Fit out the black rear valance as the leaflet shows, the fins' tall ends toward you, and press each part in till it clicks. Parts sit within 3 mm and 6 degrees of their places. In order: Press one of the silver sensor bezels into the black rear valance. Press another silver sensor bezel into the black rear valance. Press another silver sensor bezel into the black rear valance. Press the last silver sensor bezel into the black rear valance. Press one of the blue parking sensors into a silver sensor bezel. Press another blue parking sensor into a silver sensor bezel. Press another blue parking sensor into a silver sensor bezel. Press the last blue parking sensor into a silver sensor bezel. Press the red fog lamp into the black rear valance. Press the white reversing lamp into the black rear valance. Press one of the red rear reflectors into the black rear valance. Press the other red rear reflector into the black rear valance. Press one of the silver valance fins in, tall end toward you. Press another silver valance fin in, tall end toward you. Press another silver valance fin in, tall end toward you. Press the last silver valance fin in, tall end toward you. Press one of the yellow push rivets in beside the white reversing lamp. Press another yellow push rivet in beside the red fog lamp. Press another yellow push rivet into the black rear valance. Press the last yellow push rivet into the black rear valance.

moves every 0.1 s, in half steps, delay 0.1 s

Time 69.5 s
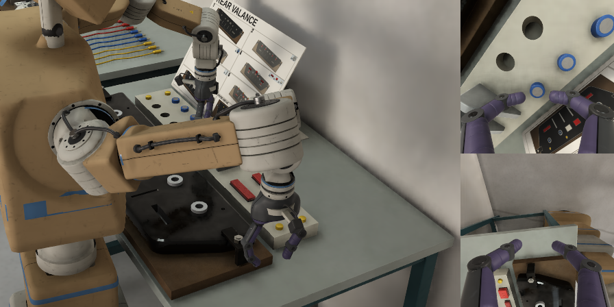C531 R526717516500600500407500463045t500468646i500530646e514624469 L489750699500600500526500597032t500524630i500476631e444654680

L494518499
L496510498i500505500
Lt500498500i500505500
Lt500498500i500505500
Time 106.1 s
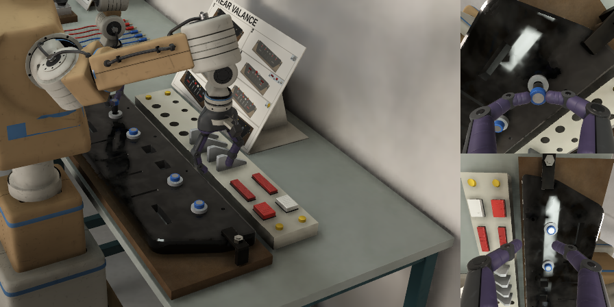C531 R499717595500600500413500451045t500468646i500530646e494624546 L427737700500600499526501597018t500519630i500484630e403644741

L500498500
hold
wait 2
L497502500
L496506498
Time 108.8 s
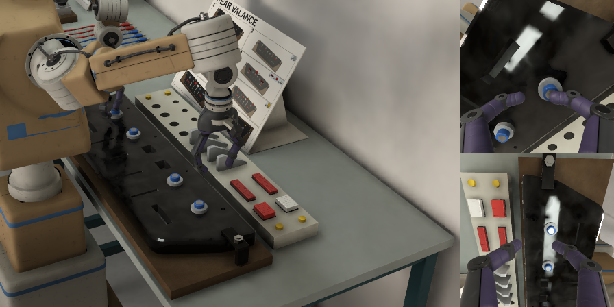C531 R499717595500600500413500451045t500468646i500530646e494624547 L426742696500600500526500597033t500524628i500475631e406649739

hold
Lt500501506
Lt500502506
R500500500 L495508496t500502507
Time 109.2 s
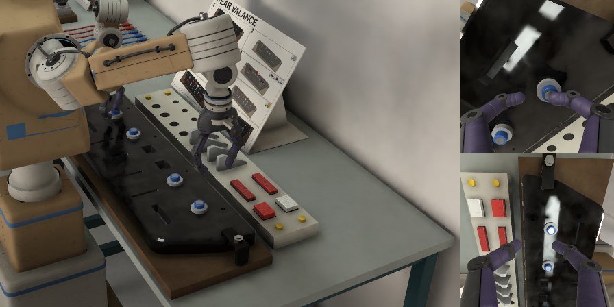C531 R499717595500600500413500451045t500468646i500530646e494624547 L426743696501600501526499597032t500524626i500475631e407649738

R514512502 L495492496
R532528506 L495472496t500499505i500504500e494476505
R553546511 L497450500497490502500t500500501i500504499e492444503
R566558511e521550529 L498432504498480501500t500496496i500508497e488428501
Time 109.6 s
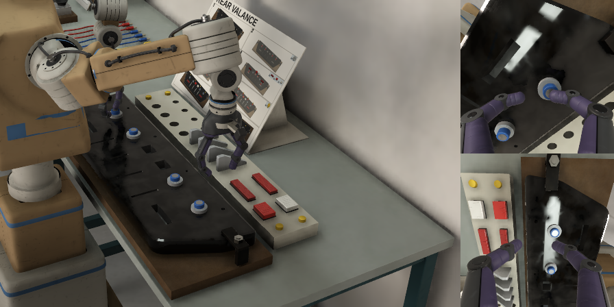C531 R502720596500600500413500451045t500468646i500530646e495626548 L426741696500600500526500597032t500525632i500476631e407647739

R573564511500498497500e521558535 L497422512500472500500t500493495i500511495e476430508
R573568511 L496426525500468500500t500499499i500501500e462444516
R568564512500498497500e514558542 L496436545500466500500t500501501i500496502e449452522
R561558512e511558542 L496450562498464501500i500494503e440458527
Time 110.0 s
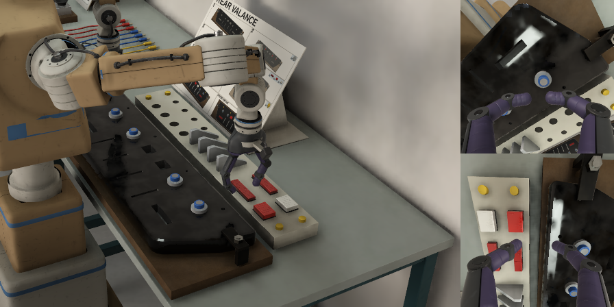C531 R517734598499600500413499451045t500468646i500530646e499636555 L426726698501600500508500600018t500519628i500485628e402633740

R543546508 L496472572498464501500e442474526
R529534506 L497486580501464502500
R511516502 L494496579503468500500
R503504500 L495500574503470500500
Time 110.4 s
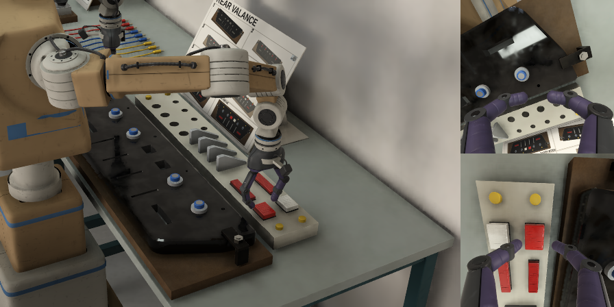C531 R527744600499600499413499450045t500468646i500530646e500645562 L425720713500600499483501598026t500522630i500479630e389627746

L497504560500478500500
L498506541500488500500
L497504520
hold
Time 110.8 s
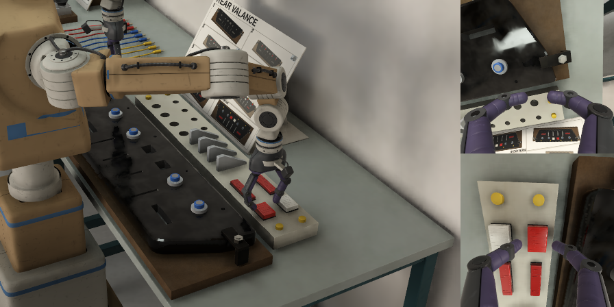C531 R528745600500600500413500450045t500468646i500530646e500646562 L425721725500600499467501594026t500522630i500479630e382630750

hold
hold
hold
R498510497501498502500
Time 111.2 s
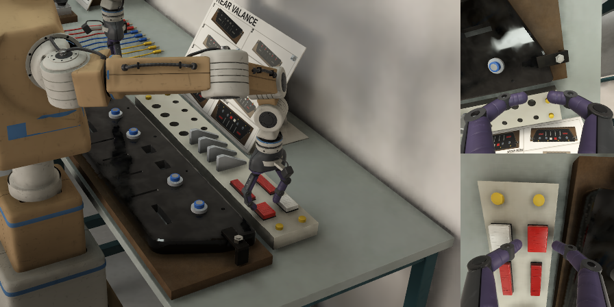C531 R528745600500600500413500450045t500468646i500530646e500646562 L425721726500600500467500594026t500522630i500479630e381630750

R498524497t500504500i500495500
R498522497
R497512500t500504500i500495500
Rt500504500i500495500
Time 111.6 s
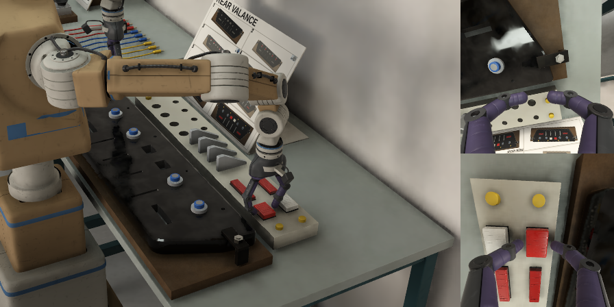C531 R528749600499600500414500449038t500472646i500527646e500649563 L425721726500600500467500594026t500522630i500479630e382630750

Rt500504500i500495500
Rt500504500i500495500
Rt500500501i500499500
Rt500505498i500491497
R498496497t500511496i500483494
R498482497t500515494i500478491
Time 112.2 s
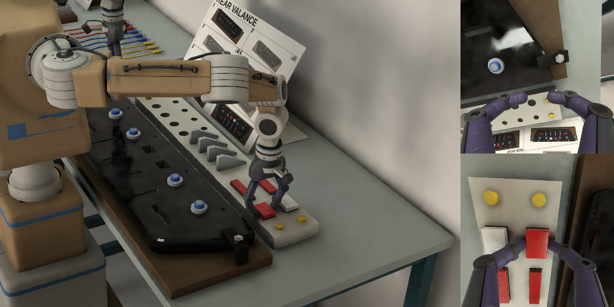C531 R528749600500600500414500449031t500475646i500523647e500649563 L425721726500600500467500594026t500522630i500479630e382630750

R496464501i500479492
R481446514t500515495i500478492
R460438527
R437448546
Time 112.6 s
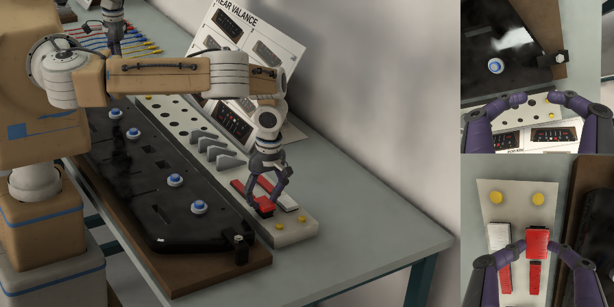C531 R526743601500600500414500450028t500477645i500522646e500645561 L425721726500600500467500594026t500522630i500479630e381630750

R418470561
R409488569
R408496570e496496558
R408498570
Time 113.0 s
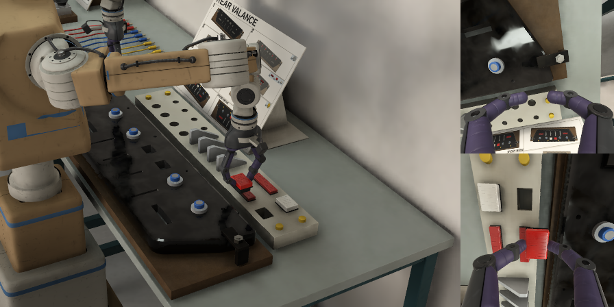C531 R511736613500600500414500449028t500477645i500521646e500641566 L425721726500600500467500594026t500522630i500479630e382630750

R407496569
R407496569
R407498566
R407498569
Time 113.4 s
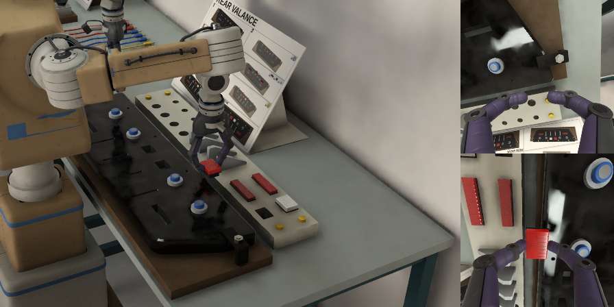C531 R493736627500600500414500450028t500477645i500521646e497641580 L425721726500600500467500594026t500522630i500479630e382630750

R407498569
R408498568
R408498568
R411498565e443494582
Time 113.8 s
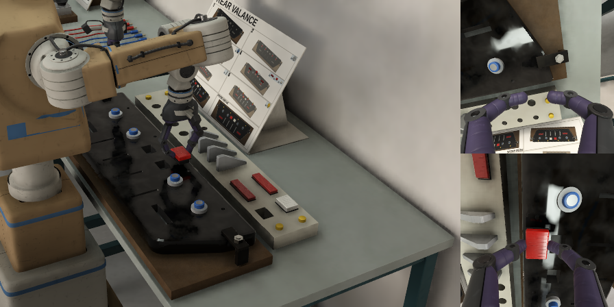C531 R474737642500600500414500449028t500477645i500521646e491644597 L425721726500600500467500594026t500522630i500479630e382630750

R417502559e441488576
R438504544e453496554
R458504531
R480506513
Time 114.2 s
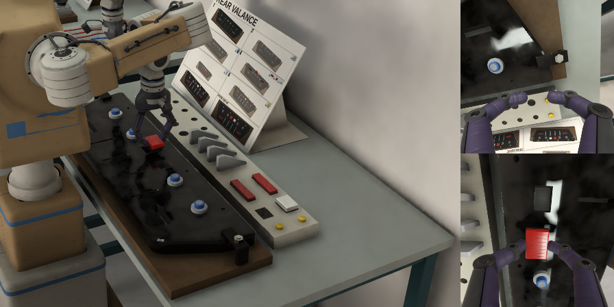C531 R457737655500600500414500450028t500477645i500521646e479642612 L425721726500600500467500594026t500522630i500479630e382630750

hold
hold
hold
hold
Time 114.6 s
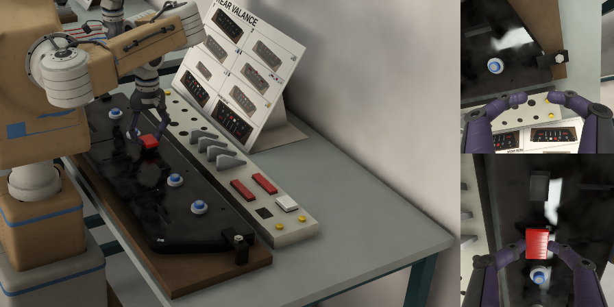C531 R454738657500600500414500450028t500477645i500521646e477644614 L425721726500600500467500594026t500522630i500479630e382630750

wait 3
R501500494
R500504493
R498506494
R498506497
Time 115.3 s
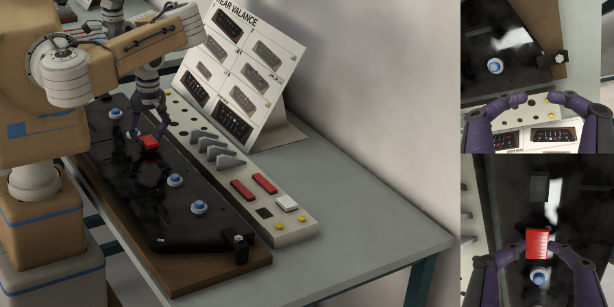C531 R455739656500600500414500449028t500477645i500521646e477644614 L425721726500600500467500594026t500522630i500479630e382630750

R499504498
hold
hold
hold
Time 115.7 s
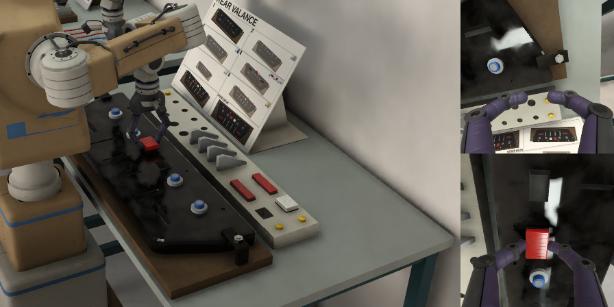C531 R454740656500600500414500449028t500477645i500521646e477645614 L425721726500600500467500594026t500522630i500479630e382630750

R499504496
R499508496t500511497i500483495
R499510496t500504499i500494499
R501506494t500499500i500501500
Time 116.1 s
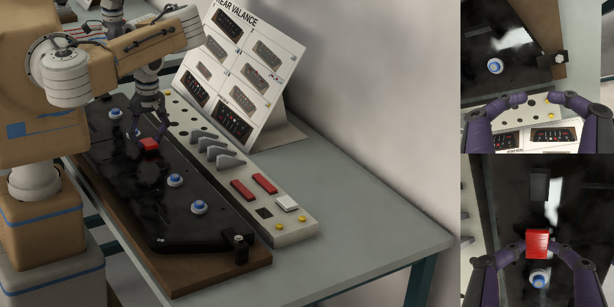C531 R454740657499600500414500449028t500477645i500521646e477645614 L425721726500600500467500594026t500522630i500479630e382630750

R500486497t500497500i500503500 L500496497
R495468494t500495500i500505500
R474474482t500493500i500507500
R457492472t500496500
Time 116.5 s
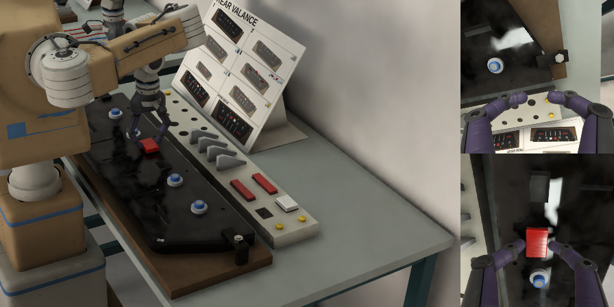C531 R454739656500600500414500450035t500473646i500525646e478644614 L425721726500600500467500594026t500522630i500479630e382630750

R463506477
R484514489
R496518495
R499522496t500500501
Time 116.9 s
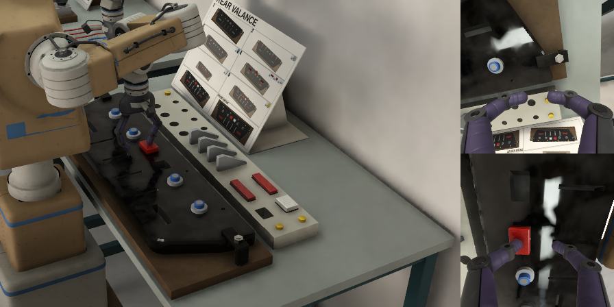C531 R448739653500600501414500450045t500469645i500530647e477645614 L425721726500600500467500594026t500522630i500479630e382630750

R499522496
R496520495t500498503
hold
Rt500497504
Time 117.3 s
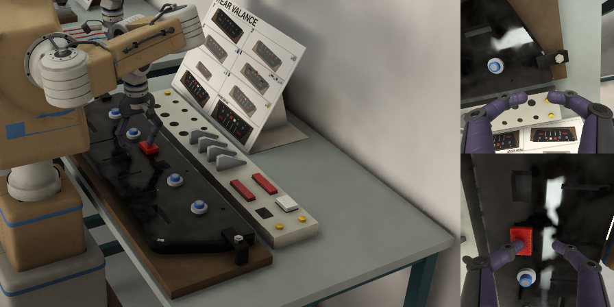C531 R449740653502600502414503450043t500471644i500531647e477645615 L425721726500600500467500594026t500522630i500479630e382630750

R495516494t500496504
R495500494t500495504
R501484492t500495503
R530484480t500495502
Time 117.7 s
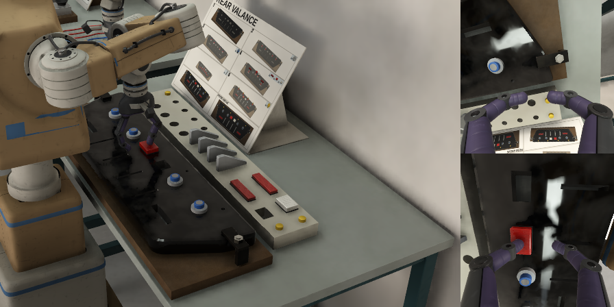C531 R449739653502600502414503450044t500470647i500531647e477645615 L425721726500600500467500594026t500522630i500479630e382630750

R562490466t500499499
R586500454t500502498
R595502450
R599502449e545490432
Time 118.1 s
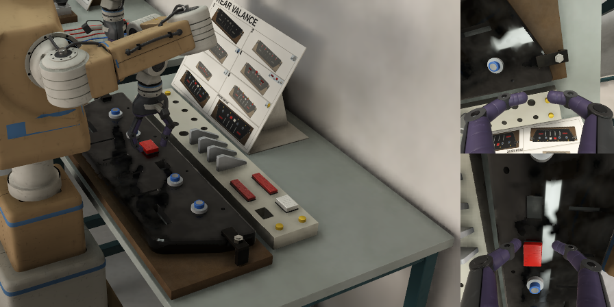C531 R460738647500600500414500450047t500467647i500531647e485643606 L425721726500600500467500594026t500522630i500479630e382630750

R596502449e535488437
R599502449
R599502449
R599502449
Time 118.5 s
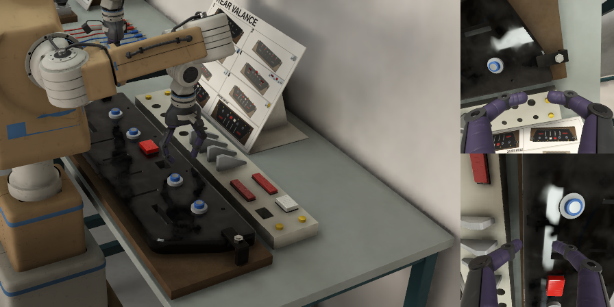C531 R480739637499600500414499449045t500469646i500531647e493641592 L425721727500600500467500594026t500522630i500479630e382630750

R601504448
R598504448
R599504449
R598502450
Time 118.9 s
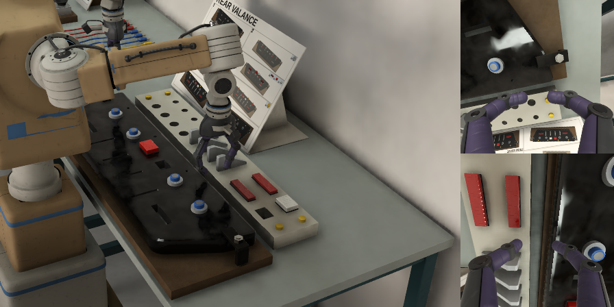C531 R501740627499600500414499449045t500469646i500531647e497641580 L425721726500600500467500594026t500522630i500479630e382630750

R599502449
R599502449500502497500
R599504449e502526499
R592506452e503538510
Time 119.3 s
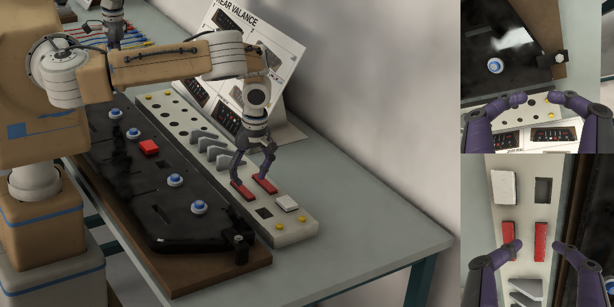C531 R522741617499600500413499450045t500469646i500531647e499643575 L425721726500600500467500594026t500522630i500479630e382630750

R584510455e497544527
R561514468e495544536
R537516480
R516510491
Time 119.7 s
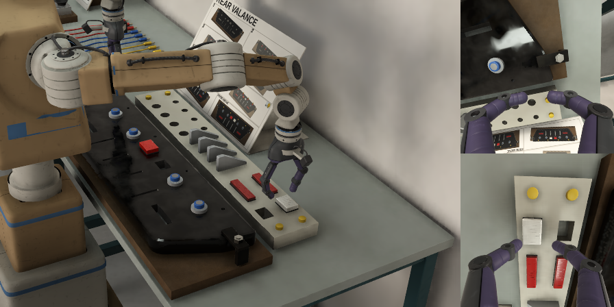C531 R540743608499600500413499450045t500469646i500531647e498650579 L425721726500600500467500594026t500522630i500479630e382630750

hold
hold
R496498498
hold
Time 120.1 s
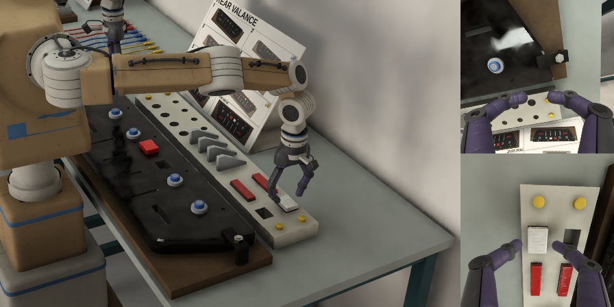C531 R542745608500600500413500450045t500469646i500531647e498653581 L425721726500600500467500594026t500522630i500479630e381630750

hold
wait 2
R493498498
R490496497
hold
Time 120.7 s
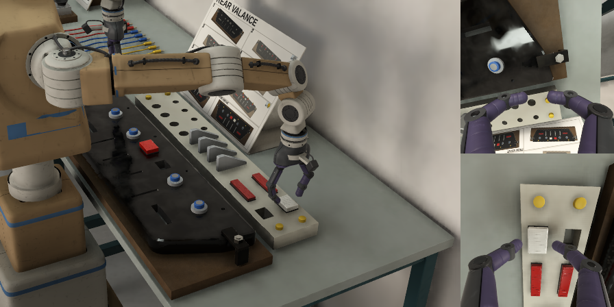C531 R542745608500600500413500450045t500469646i500531647e498653580 L425721726500600500467500594026t500522630i500479630e381630750

hold
R496498498
hold
R496504498
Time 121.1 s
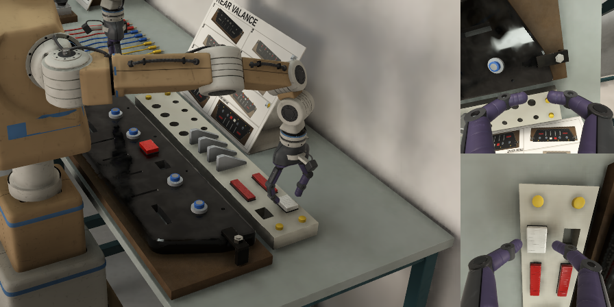C531 R542745608500600500413500450045t500469646i500531647e498653580 L425721726500600500467500594026t500522630i500479630e381630750

R497518500
R497524500t500505500i500495500
R494518499
R496508498t500506500i500495500
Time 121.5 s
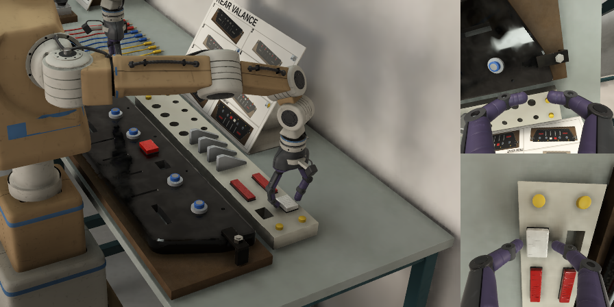C531 R542749608500600500413500450039t500472646i500527647e497656582 L425721726500600500467500594026t500522630i500479630e382630750

Rt500506500i500495500
Rt500506500i500495500
Rt500506500i500495500
Rt500505498i500493498
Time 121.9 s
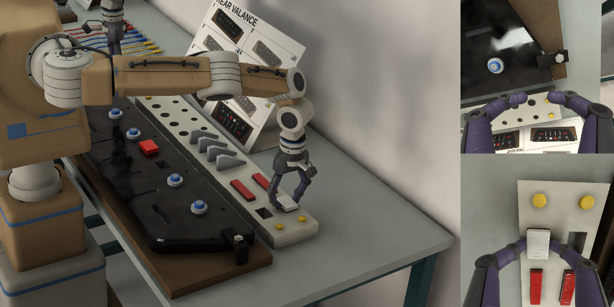C531 R542749608500600500413500450031t500477647i500525647e497656582 L425721726500600500467500594026t500522630i500479630e381630750

Rt500510496i500484495
R495490496t500515494i500476491
R495474496
R487458499500500500500t500516494i500476491
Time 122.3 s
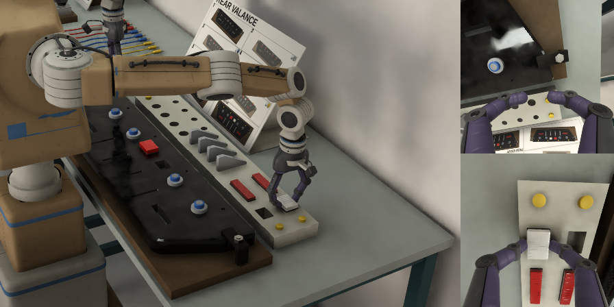C531 R542748608500600500413500450028t500478646i500523646e497656582 L425721726500600500467500594026t500522630i500479630e382630750

R470444507
R449444515
R425458526
R405474533
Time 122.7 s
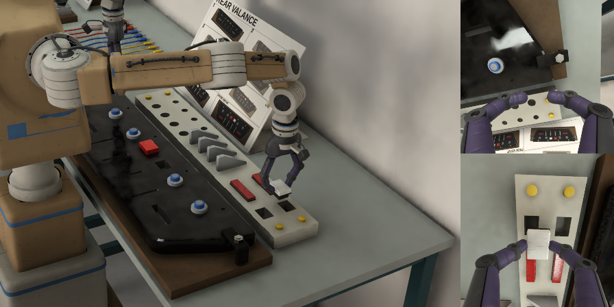C531 R535739611501600500413501450028t500479646i500523646e499648576 L425721726500600500467500594026t500522630i500479630e381630750

R402488535
R400496536
R400498539e497498517
R401498538e494488529
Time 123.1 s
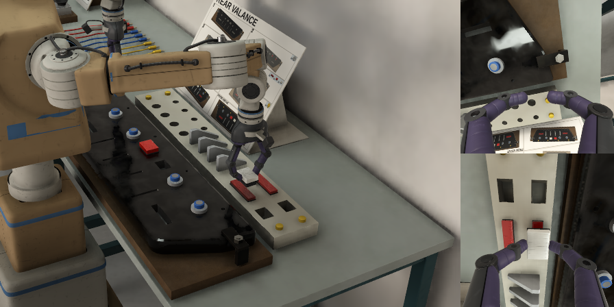C531 R515736618501600500413501450028t500479646i500523646e500645571 L425721726500600500467500594026t500522630i500479630e382630750

R399498538
R400498536
R399500538
R403498537e483490557
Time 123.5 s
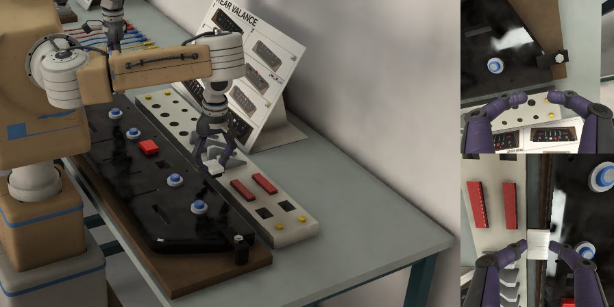C531 R495737626501600500413501450028t500479646i500523646e498644577 L425721726500600500467500594026t500522630i500479630e382630750

R402498535e477486564
R405498536
R411498534
R425502526
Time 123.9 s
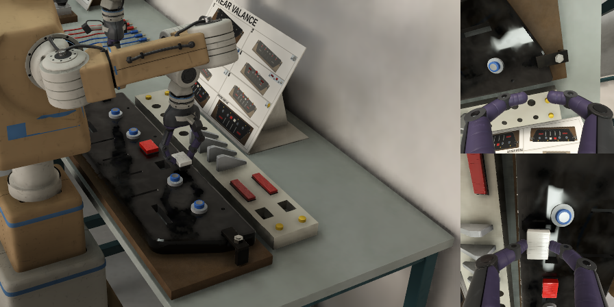C531 R475737635500600500413500450028t500479646i500523646e494642589 L425721726500600500467500594026t500522630i500479630e382630750

R444506519
R467506509
R485502503
hold
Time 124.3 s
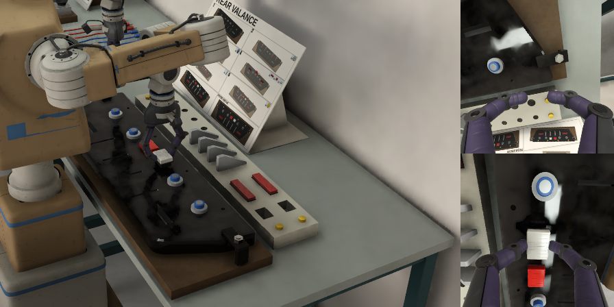C531 R465738638500600500413500450028t500479646i500523646e490644598 L425721727500600500467500594026t500522630i500479630e382630750

hold
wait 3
R502498496
hold
hold
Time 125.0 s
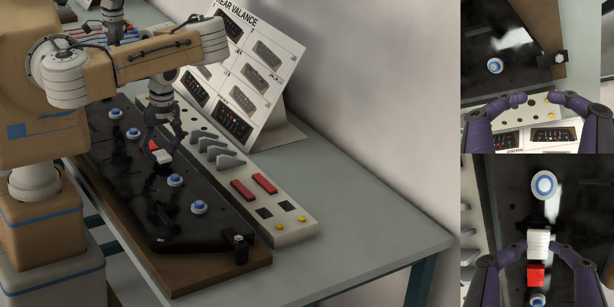C531 R465738638500600500413500450028t500479646i500523646e490645598 L425721727500600500467500594026t500522630i500479630e382630750

hold
R500500497
R500502497
R500506497
R500506497
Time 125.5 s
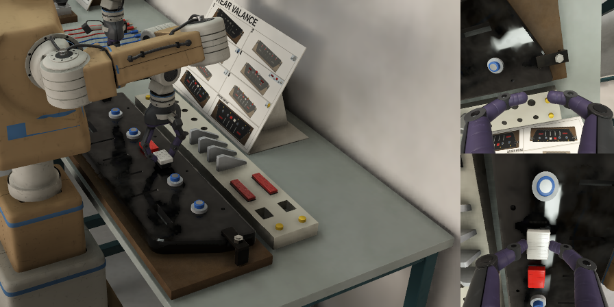C531 R465739638500600500413500450028t500479646i500523646e490645598 L425721726500600500467500594026t500522630i500479630e382630750

R500504497
hold
hold
hold
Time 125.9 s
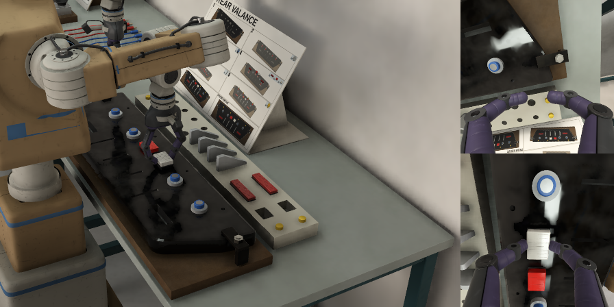C531 R465740638500600500413500450028t500479646i500523646e490646598 L425721726500600500467500594026t500522630i500479630e382630750

R499502498
R499508498t500511496i500482494
R499508498t500504499i500494498
Rt500499500i500501500
R499484496t500497500i500503500
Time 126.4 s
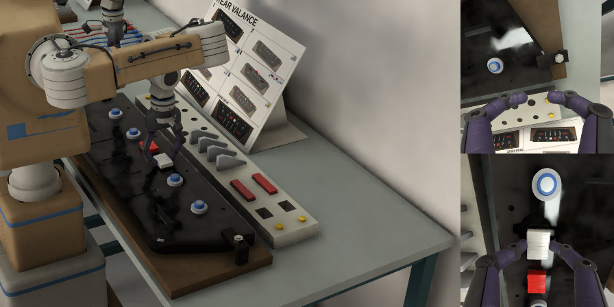C531 R465741639500600500413500450029t500478646i500524646e490647598 L425721726500600500467500594026t500522630i500479630e382630750

R495470494t500495500i500504500
R474474482t500491500i500507500
R453490473t500493500i500504500
R461506477t500497500
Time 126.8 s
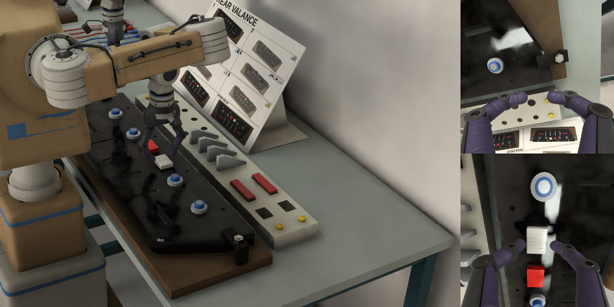C531 R464738637500600500413500450040t500472646i500529647e490645598 L425721726500600500467500594026t500522630i500479630e382630750

R483514487
R496518495
R499524496
hold
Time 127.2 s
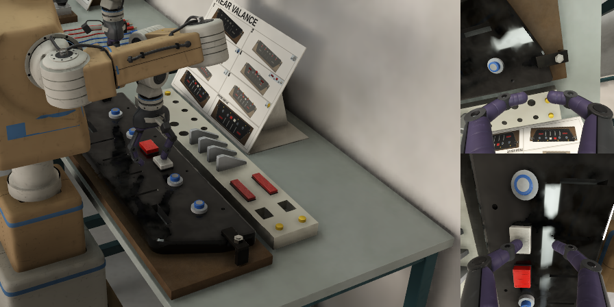C531 R459739635501600501413501450045t500469645i500531647e490646599 L425721726500600500467500594026t500522630i500479630e382630750

R495520494t500498502
hold
Rt500497503
R495516494
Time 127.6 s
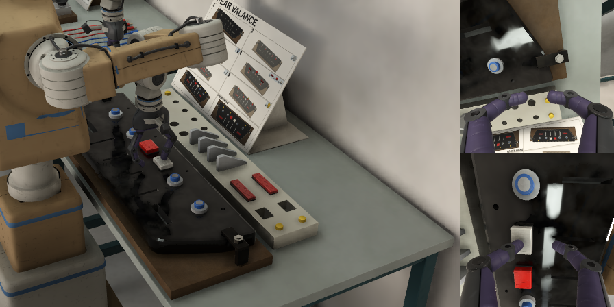C531 R459740635503600502413503450044t500471644i500531647e490646599 L425721726500600500467500594026t500522630i500479630e382630750

R495498494
R502482493t500502502i500495500
R537482493t500504500
R573488491t500506499i500495500e519480459
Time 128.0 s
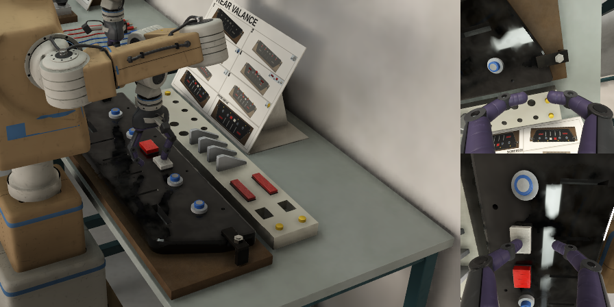C531 R460738635501600501413501450042t500471647i500529647e491645597 L425721727500600500467500594026t500522630i500479630e382630750

R599496489i500497499e522484452
R613498488t500508498i500490497e522490449
R618500488t500503499i500495499
R616500489t500508498i500488497
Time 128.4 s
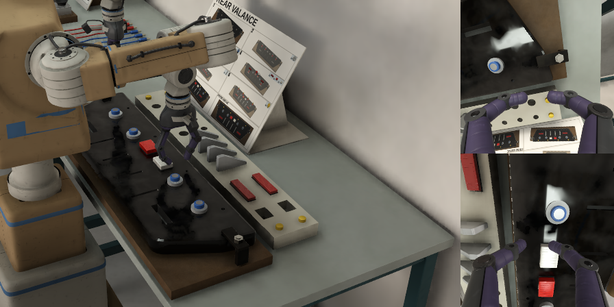C531 R478737633500600500413500450030t500476645i500523646e495642589 L425721726500600500467500594026t500522630i500479630e382630750

R614498490t500497501i500504502
R613500488
R613500488
R613504488
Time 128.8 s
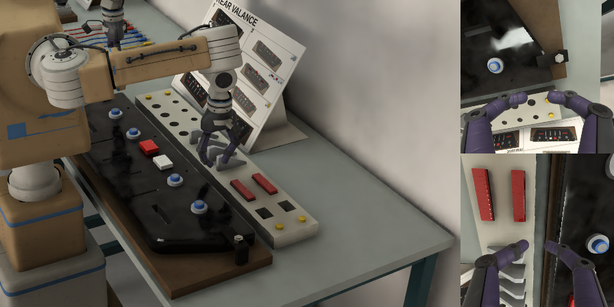C531 R502738631499600500413499450027t500478645i500521646e496643584 L425721726500600500467500594026t500522630i500479630e381630750

R606514489
R596524492
R566532496
R532532499
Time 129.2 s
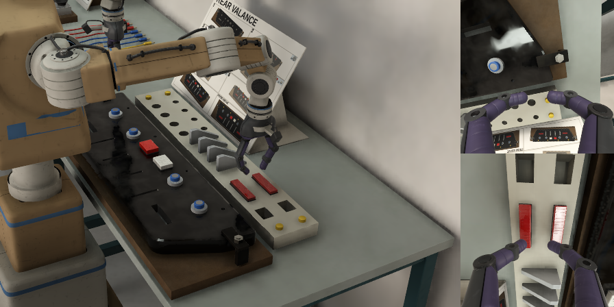C531 R525741630499600500413499450031t500476646i500524647e495647590 L425721726500600500467500594026t500522630i500479630e382630750

R509522498
R500508497
R498500497500500497500
R496498498
